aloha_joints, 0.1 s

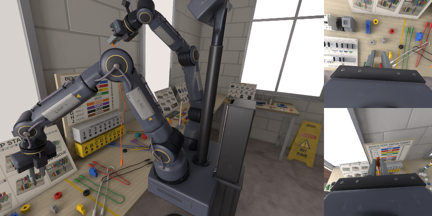R joints -67 34 8 45 -69 91 56, 421 114 729, 88 -5 -47, -5 -100 0, 11. L joints 5 22 -43 94 15 45 -53, 427 499 251, 26 0 -97, 0 -100 0, 20. Torso joints 582. Base. Camera -181 680 679, 47 -82 -32, -86 -51 4
[0.085, 0.376, -0.750, 1.646, 0.258, 0.791, -0.932, 0.18, -1.176, 0.599, 0.142, 0.780, -1.213, 1.590, 0.977, 0.10, 0.582, 0.000, 0.000, 0.000]

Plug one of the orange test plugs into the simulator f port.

[0.086, 0.376, -0.749, 1.647, 0.259, 0.790, -0.933, 0.18, -1.100, 0.557, 0.176, 0.841, -1.226, 1.560, 0.983, 0.00, 0.583, 0.000, 0.000, 0.000]
